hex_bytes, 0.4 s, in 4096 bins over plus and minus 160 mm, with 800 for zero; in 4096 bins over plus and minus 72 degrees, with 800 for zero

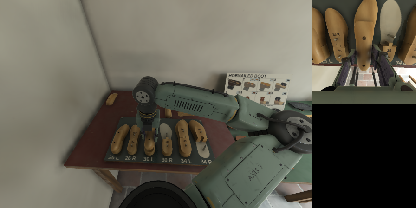R -29 427 273, 0 100 0, 100 0 -2, 42. Base. Camera 1351, 0 65 76, 100 0 0

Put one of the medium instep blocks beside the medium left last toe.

7FD8048367FF80080FBAF800800800
